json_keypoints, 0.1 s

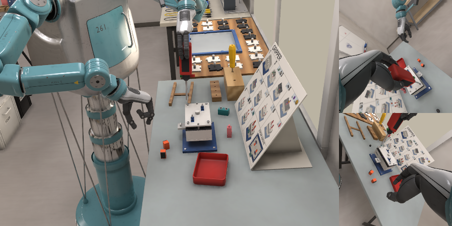R 410 -248 992, 0 0 -100, 57 82 0, 17, tips 15 24 124, 15 69 125, 7 44 74. L 409 39 1110, 0 0 -100, -49 87 0, 38, tips 12 -20 124, 24 -73 126, 7 -74 125. Base. Camera 1039 -1012 1599, -49 71 -51, 85 52 -9
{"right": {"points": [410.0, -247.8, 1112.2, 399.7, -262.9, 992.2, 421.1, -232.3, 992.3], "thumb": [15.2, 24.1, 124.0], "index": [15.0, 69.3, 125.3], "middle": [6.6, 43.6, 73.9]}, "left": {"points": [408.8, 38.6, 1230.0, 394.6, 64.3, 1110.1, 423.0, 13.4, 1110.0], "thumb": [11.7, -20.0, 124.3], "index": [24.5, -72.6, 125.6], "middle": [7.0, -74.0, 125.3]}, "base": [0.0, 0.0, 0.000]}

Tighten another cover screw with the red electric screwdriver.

{"right": {"points": [409.8, -247.8, 1112.3, 399.5, -263.0, 992.2, 421.1, -232.1, 992.4], "thumb": [15.3, 23.9, 124.0], "index": [15.2, 69.4, 125.3], "middle": [6.5, 43.6, 74.0]}, "left": {"points": [409.2, 40.8, 1229.0, 398.8, 59.9, 1109.1, 419.8, 22.3, 1109.0], "thumb": [12.7, -27.4, 123.2], "index": [24.0, -68.4, 124.8], "middle": [6.8, -71.6, 124.5]}, "base": [0.1, -0.2, 0.000]}
